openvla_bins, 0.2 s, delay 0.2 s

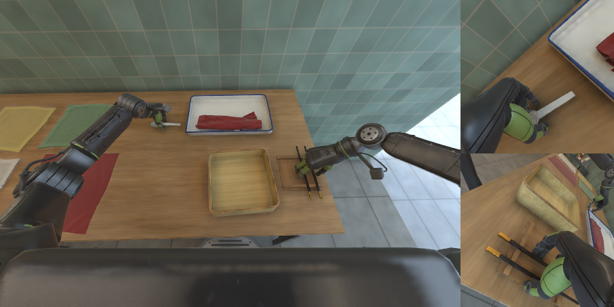R 294 74 624, 1 54 84, -100 3 -1, 51, tips 15 14 125, 23 80 125, 7 81 125, -10 40 66, -21 39 59. L -305 -138 767, -1 54 84, -1 84 -54, 19, tips 15 -23 124, 15 -70 125, 6 -43 74, -10 -40 66, -22 -39 60. Base. Head 0 57. Camera 586, 0 -54 -84

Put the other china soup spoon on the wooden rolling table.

128 128 128 128 126 129 106 128 131 128 128 126 128 128 126 128 128 128 128 128 128 128 128 128 127 128 128 128 0 129 121 126 129 135 126 128 128 127 128 128 127 128 128 127 128 128 128 128 128
